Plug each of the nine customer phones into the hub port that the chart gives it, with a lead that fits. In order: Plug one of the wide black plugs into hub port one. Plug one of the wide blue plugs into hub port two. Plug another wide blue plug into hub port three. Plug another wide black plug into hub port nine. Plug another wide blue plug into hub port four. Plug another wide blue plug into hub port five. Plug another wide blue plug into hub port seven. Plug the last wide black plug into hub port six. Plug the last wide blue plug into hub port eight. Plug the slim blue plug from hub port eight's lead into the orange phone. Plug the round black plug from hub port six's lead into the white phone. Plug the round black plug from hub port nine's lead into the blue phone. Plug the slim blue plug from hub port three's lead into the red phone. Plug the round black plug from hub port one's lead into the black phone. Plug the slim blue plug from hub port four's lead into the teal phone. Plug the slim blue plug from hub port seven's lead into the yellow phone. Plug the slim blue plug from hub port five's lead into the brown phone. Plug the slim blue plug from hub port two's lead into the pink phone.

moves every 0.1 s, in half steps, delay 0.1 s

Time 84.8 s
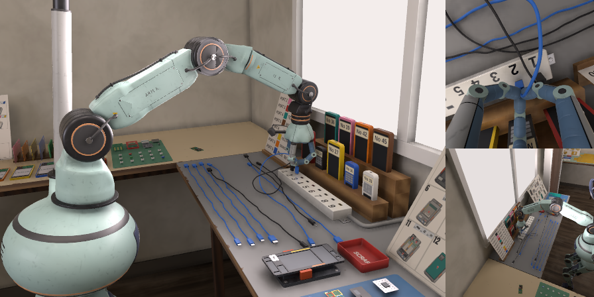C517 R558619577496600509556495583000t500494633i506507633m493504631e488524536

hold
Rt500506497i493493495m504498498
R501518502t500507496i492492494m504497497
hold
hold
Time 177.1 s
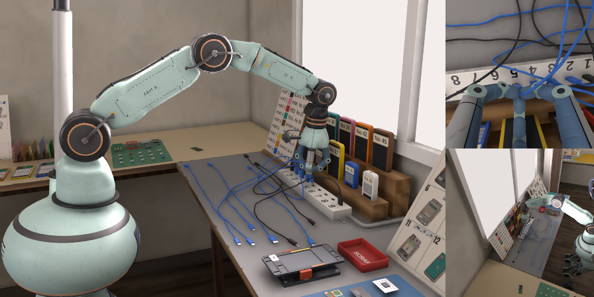C517 R563616550492599507533496594000t500492633i506505634m492504631e491521524

R500506500
R502506499
R504506500t500504497m502499499
R508504498t500505497i494494495m503499498
R510504497i493494495
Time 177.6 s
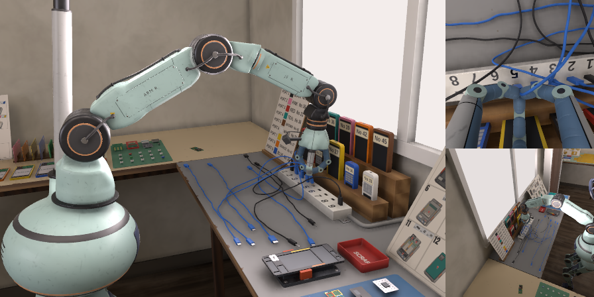C517 R563617550492599507533496594000t500492633i506505634m492504631e491522524

R510506497t500506497m504498498
R508506498t500506496i492493493m504498497
R508508498t500507496i491493493m505498497
R506512499
R503514501
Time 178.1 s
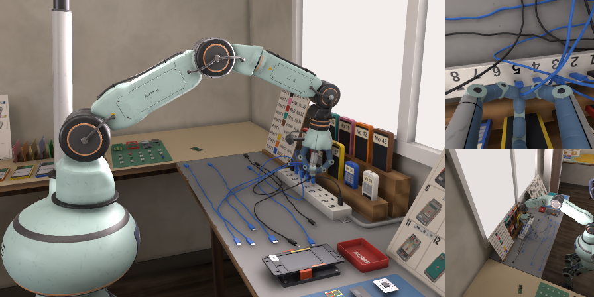C517 R566617550492599507533496594000t500492633i506506633m493504631e492524524

R501514502
hold
hold
R500508500
R500502500
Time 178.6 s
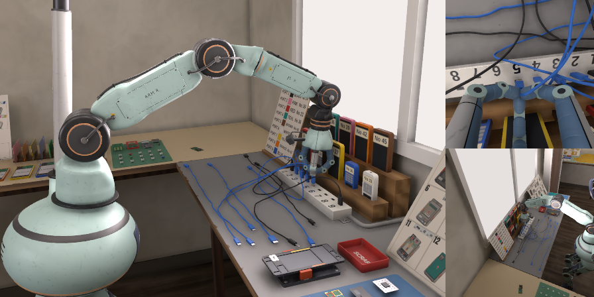C517 R566617550492599507533496594000t500493632i506506633m493504631e493524524

R501494502
R501490502
R500492500t500505496i493493494m504498497
Rt500503498i495495496m502499499
Rm501500499
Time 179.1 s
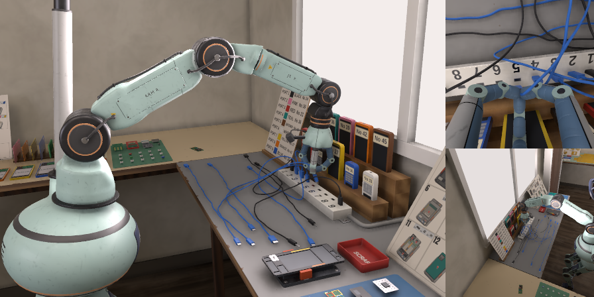C517 R566616550492599507533496594000t500493633i506506633m493504631e492524524

hold
hold
R496500500
R489500501
R487500500
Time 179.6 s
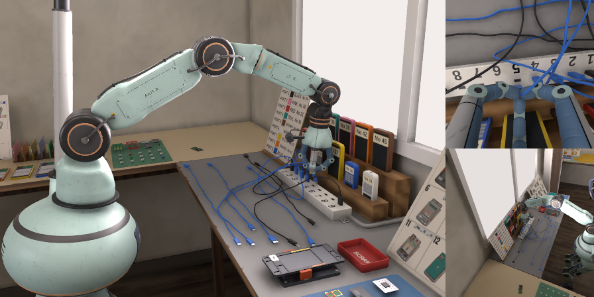C517 R565616550492599507533496594000t500493633i506506634m492504631e492523524

R488500499
R494502501
R498504501
R500508500
R500508500
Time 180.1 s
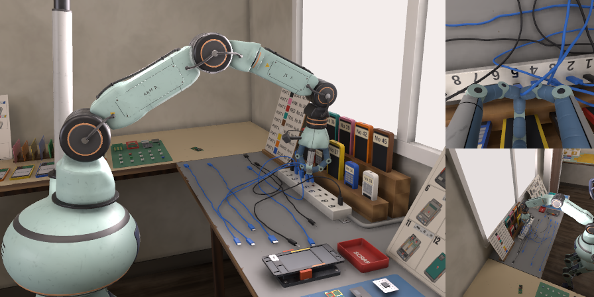C517 R563616550492599507533496594000t500493633i506506634m492504631e491521524

R500508500
R500506500
R504504498
R506504499m502499499
R508504498t500504497i494494495m503499498
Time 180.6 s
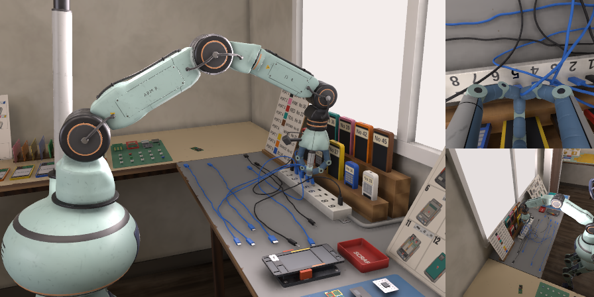C517 R564618550492599507533496594000t500493633i506506633m492504631e491522524

R510502497
R510504497t500505497i493494495m504498498
R508506498t500506496i492493494m505498497
R506510499i491493493
R504512498
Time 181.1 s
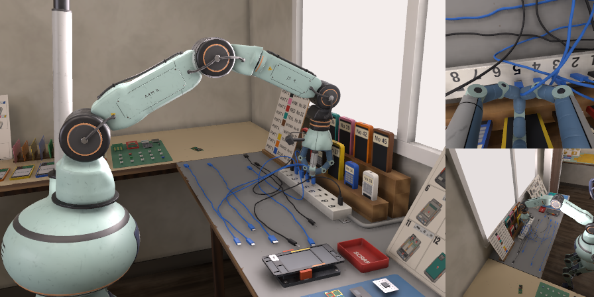C517 R566618549492599507533496594000t500493633i506506633m493504631e492524524

R502512499
hold
hold
R497510499
hold
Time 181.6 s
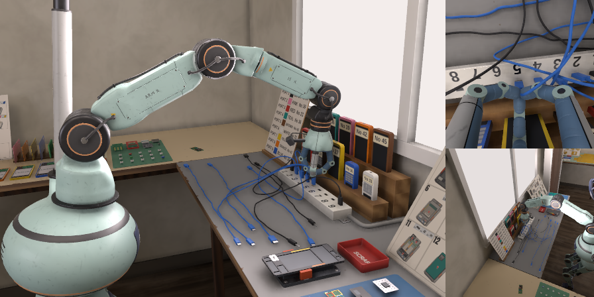C517 R566618549492599507533496594000t500493632i506506633m493504631e493525524

R497514499
R498518501
R500522500
R500526500
hold
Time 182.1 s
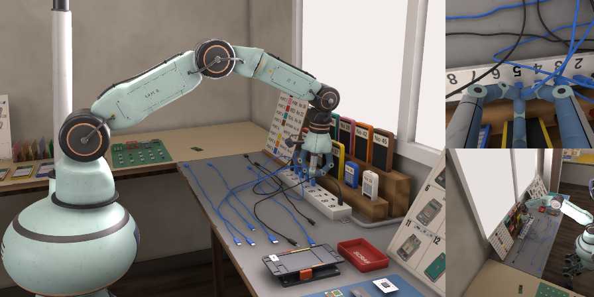C517 R565620549492599507533496594000t500493632i506506633m493504630e493525524

hold
R500518500
hold
R500516500
R498508501
R499500503
R499498503t500502498i496495496m502499499
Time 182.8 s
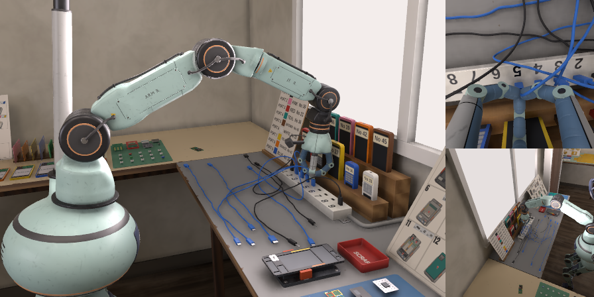C517 R565619549492599507533496594000t500493632i506506633m493504630e493525524

Rt500496499i503499498m497502500
Rt500491500i508503500m494504502
Rt500491500i509503500m494505502
Rt500493501i508503501
Rt500498501i506502501
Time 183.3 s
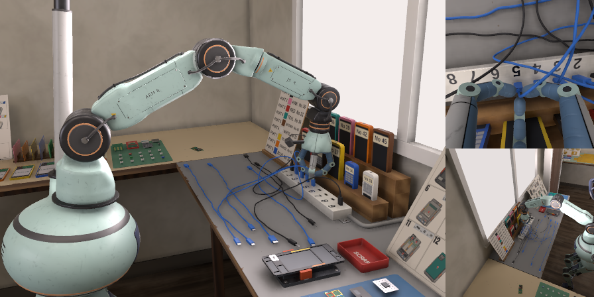C517 R565619550492599507533496594014t500484632i512507632m487507632e493524524

Ri504502500
Rt500501500
Ri501501500
hold
Ri500500501
Ri499500501
R500498500t500502500i497499500m501499500
R500486500t500502499i497499498m502498499
R499468498500502500500t500502500i497498500m501499500
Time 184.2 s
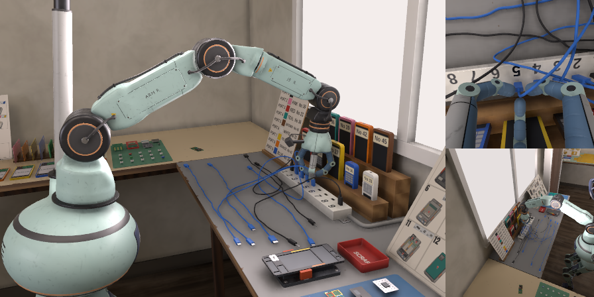C517 R565619550492599507533496594016t500484633i515509633m487508632e493524524

R495442498499504498500t500502499i497499499m502499499
R490422499499508498500t500500501i499499501m500500501
R478420494499514498500
R465434489499520498500
R449452485498526496500
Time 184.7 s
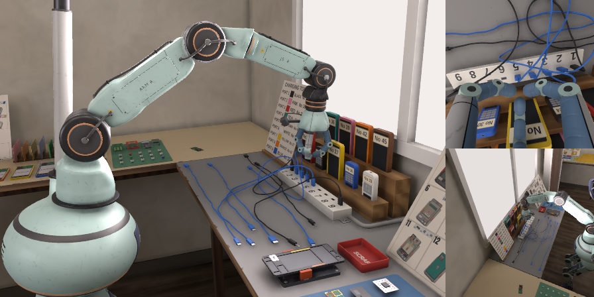C517 R562601549494600507541496591013t500485633i513507633m487507633e487514522

R434472479497532495500
R436488469497534495500
R443496458497534495500
R456502444495536496500
R464506433495536496500
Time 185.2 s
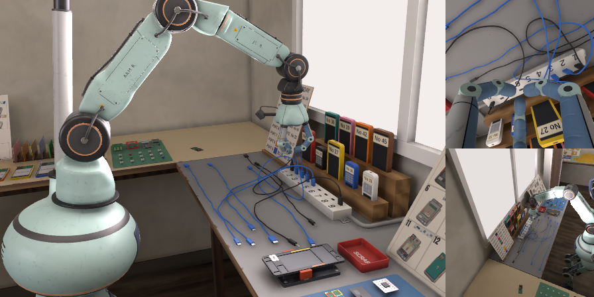C517 R546596540502600505567495574013t500485633i513507633m487507633e471495518

R468508428495536496500
R472506427494536497500
R472506427494534497500
R472508427494536497500
R472508427494536497500
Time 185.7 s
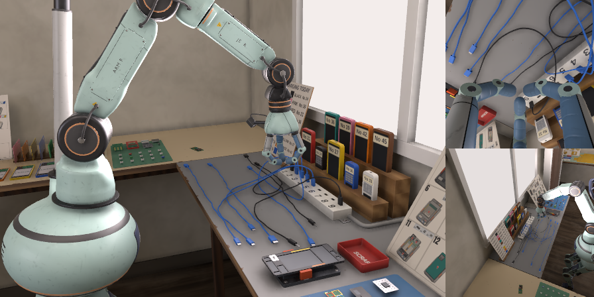C517 R538598519507600500588494548013t500485633i513507633m487507633e462488511

R472508427494536497500
R472514431494536497500
R476524434493536495500
R478538442494534497500
R480550445492536498500
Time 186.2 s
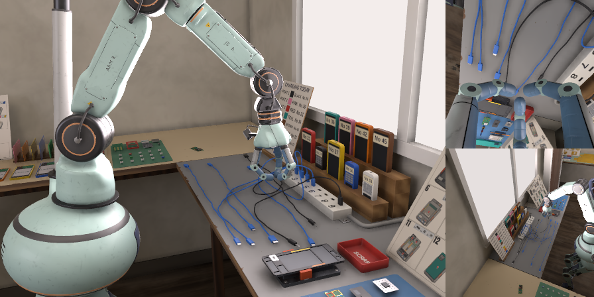C517 R531602500509599492598492515013t500485633i513507633m487507633e458485506

R481556449492536498500
R482558453493534499500
R484562458493530499500
R489560467495526498500
R494546480496516497500
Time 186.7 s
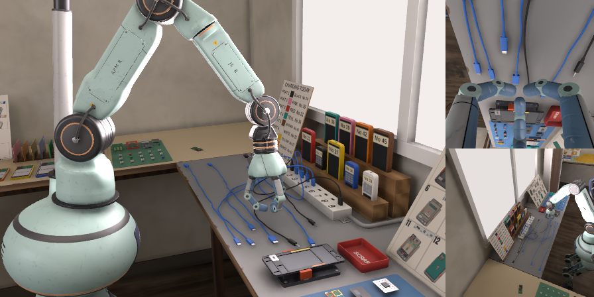C517 R526619487506598483598491484013t500485633i513507633m487507633e466489503

R496532488497506499500
R497516495498502501500
R500506500
hold
hold
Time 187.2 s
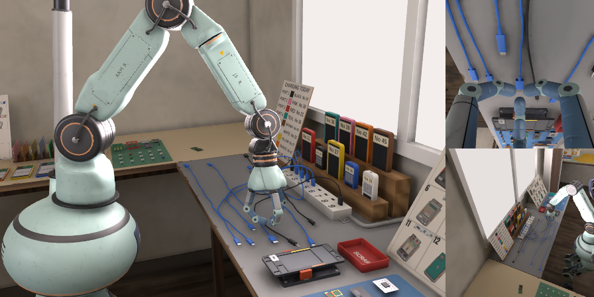C517 R525625484505598482597491479013t500485633i513507633m487507633e471493502

R499508498499502498500
R499518498
R501528497498502501500
R502530499497504499500
R502524499
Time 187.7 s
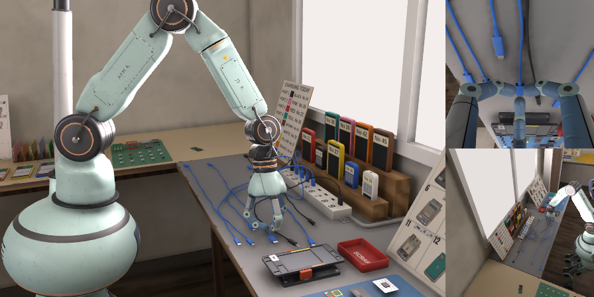C517 R525629484505598480597490477013t500485633i513507633m487507633e473495502

R500514500
R500510500
R500508500
R497504499
R492500498
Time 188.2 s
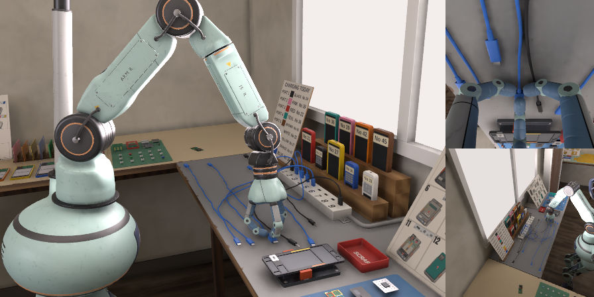C517 R525633484506598480597489477013t500485633i513507633m487507633e476498502

R490498499
R492500498
R496504497
R499506498
R500508500
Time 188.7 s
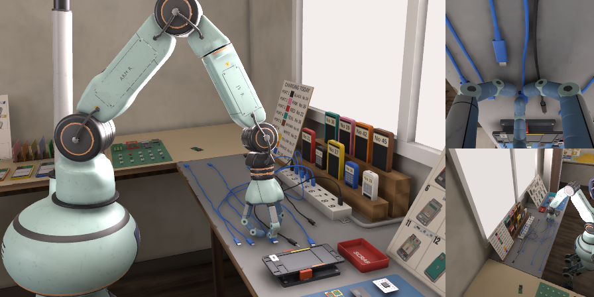C517 R524633483506598480597489477013t500485633i513507633m487507632e475497502

R500510500t500500499
Ri499500499
hold
R498508501
Rm500500503
Rt500505500m503499502
R500510500
R500512500m503498502
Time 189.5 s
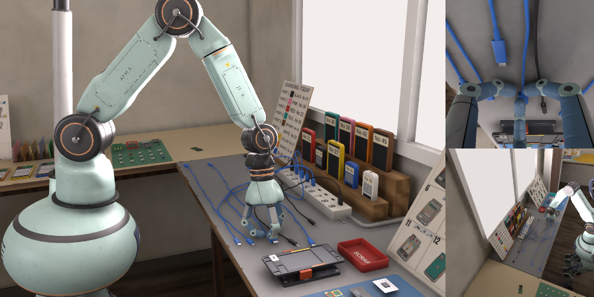C517 R524634483506598480597489477013t500486632i513507633m487507631e476498502

Rt500504500
R499510503t500504500i500500501
Rt500504500m502499503
R498508501t500500499i499499499m498501502
R498506501t500502498i495497497m502499501
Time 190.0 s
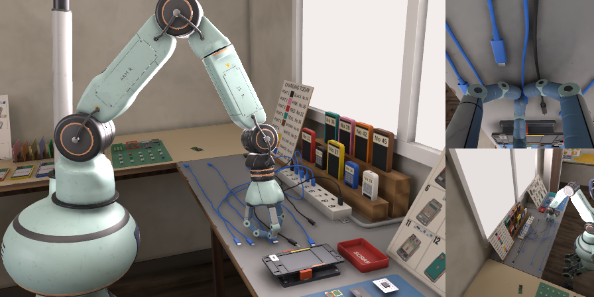C517 R524634483506598480597489477006t500493632i513507633m490505629e476498502

Rt500503498i494497497
R498504501m502499501
R500502500i494496496m502498500
R500496500t500503498i494496496m503498500
R500486500t500504497
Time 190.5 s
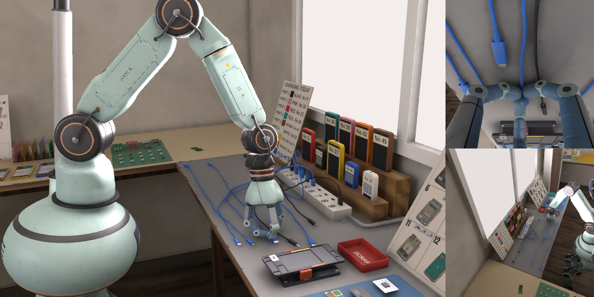C517 R524634484506598480597489477003t500494632i511507632m492505629e476498502

R500472500t500504498
R500462500t500503498i496497498
R500458500
R500462500t500504498
R500478500
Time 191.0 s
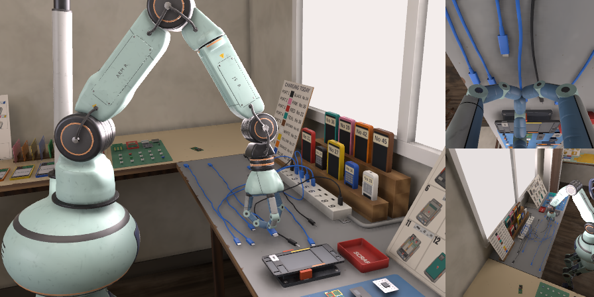C517 R524626484506598480597489477001t500494632i509507632m492505630e471493502

R500492500
Rt500503498i498497498m501499500
hold
R501498502
R502484508500496500500i497497498
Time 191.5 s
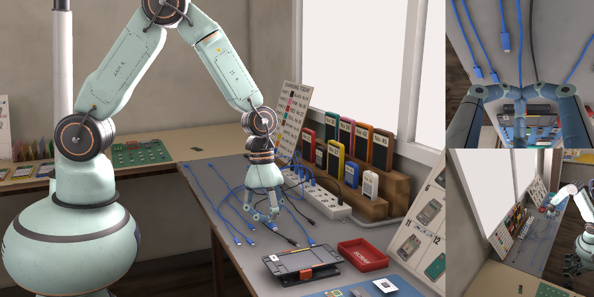C517 R524623484506598480597489477001t500494633i509507632m492505631e469491502

R503468519500490500500t500504497i496496497m503498499
R509454529501482502500
R517448536502474504500m503498498
R526454536505468504500i495496497
R531466533505464504500
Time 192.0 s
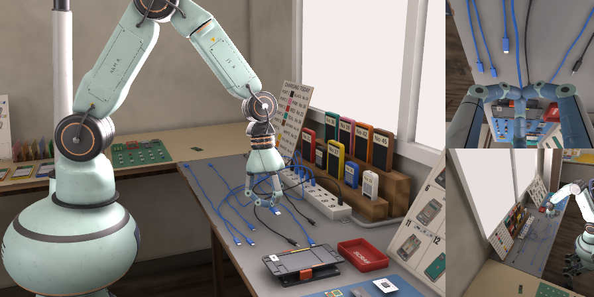C517 R526613490508598481599490490001t500494633i509507632m493505631e463487505

R535470531505462504500
R538468532506462503500t500505497
R538468532506464503500
R535470531506464506500
R535470531506462506500
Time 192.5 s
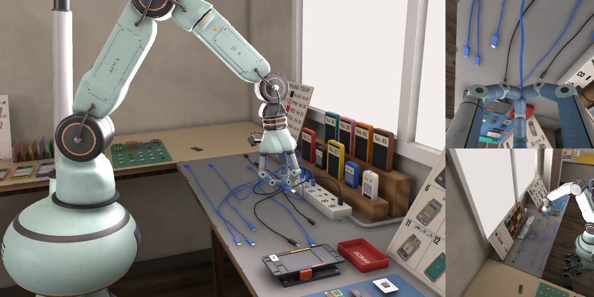C517 R535604499509599489597494524001t500494633i509507633m493505631e462487506

R536470533506462503500
R536476533505464504500
R538484532503464505500
R539492534502464504500
R540498535502462504500
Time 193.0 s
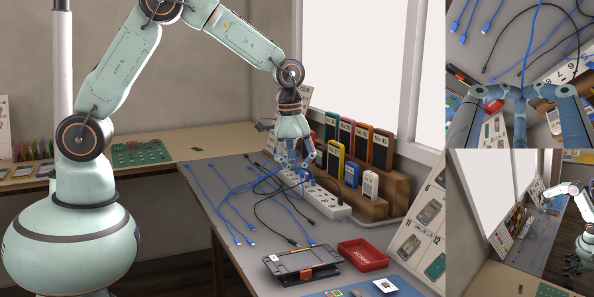C517 R545597508507600496583497556001t500494633i509507633m493505631e466490508

R541500537502462504500
R542500536502462504500
R541500535502464504500
R540500535500464504500
R541500537500462504500
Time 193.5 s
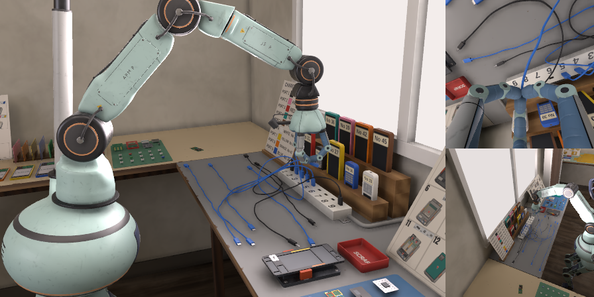C517 R556597518504600499557499582001t500494633i509507633m493505631e475498511

R540502535502464504500
R538508532502466504500
R534516529501470502500
R527534524501482502500
R518552517500492500500
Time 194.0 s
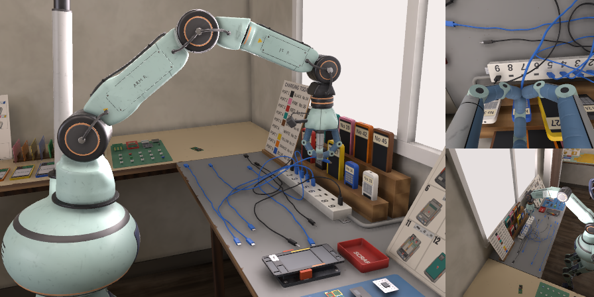C517 R567598528500600500527500596001t500494633i509507633m493505631e485509515

R511564512
R507566510500498500500
R495558503
R478546498500500504500
R456526490499500510500
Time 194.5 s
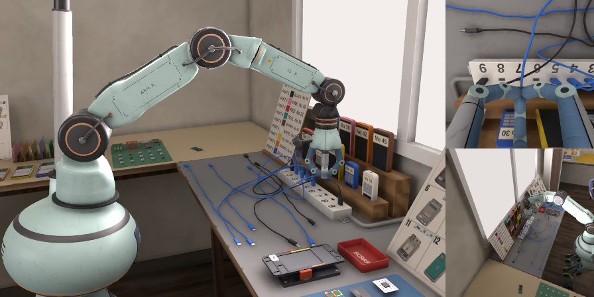C517 R569615531499600500523501597001t500494633i509507633m493505631e491518517

R439514483496500514500
R434504479494500519500
R436504478493500524500t500506496i494495495m504497497
R453512484493500524500m505496497
R475522491494502522500i493494495
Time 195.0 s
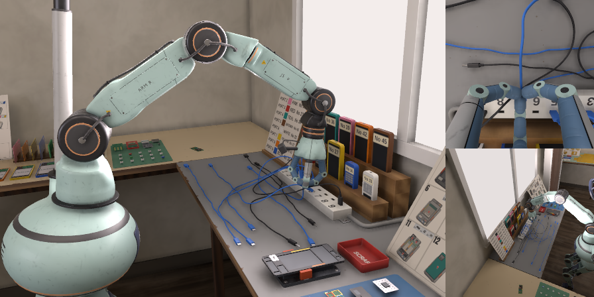C517 R553619526485599496522508597001t500494633i509507633m493505631e488514516

R499530498i494495495m504497497
R516530505499500503500t500505497i495495496m503497498
R520516507501498493500
R519498506503500485500
R519488506508500477500
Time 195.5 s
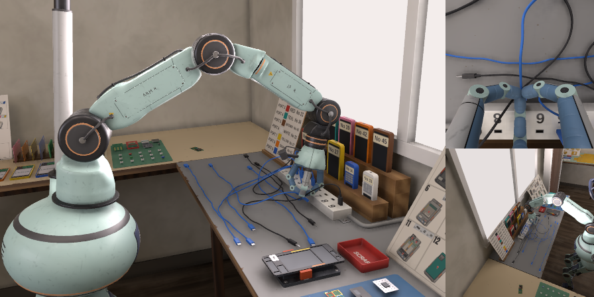C517 R553625526477597493522512597001t500494633i509507633m493505631e492521517

R519484506510500472500
R516486505510500467500t500504497i496496497m502498498
R514490504511500465500m502498499
R514492504510500463500
R514496504510500463500
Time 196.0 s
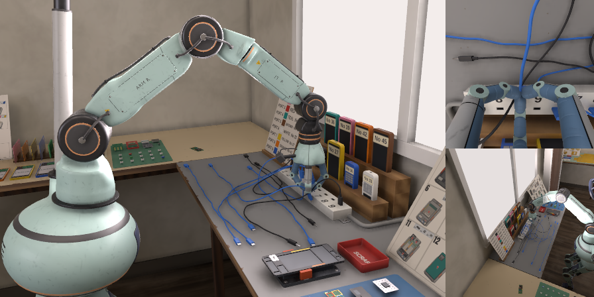C517 R558622528504600502523498597001t500494634i509507633m493505632e485510515

R512498505512500467500i497497497
R509498504510500472500
R504498500503500485500
R500496500499500498500
R496490500497500515500
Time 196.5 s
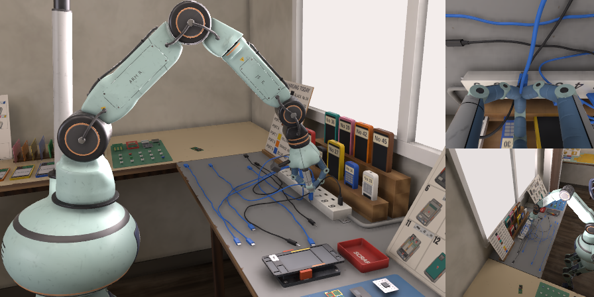C517 R562621529530595509521485597000t500495633i508506632m493505632e479502514

R495480498494500526500
R504472500492500532500m502498498
R518468504495500532500t500505497i496496497m503497498
R535480511499500528500m504497497
R544492515502500524500i495495496
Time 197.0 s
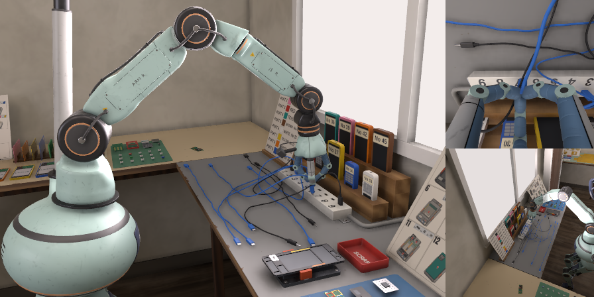C517 R562615529508600504523494597000t500495633i508506632m493505632e483507515

R539498513503498519500t500506496i494495495m505496496
R528500510502498512500i493494495
R514500504503500505500i495495495
Ri495495496m504497497
R500500500t500504498i498497498m502498499
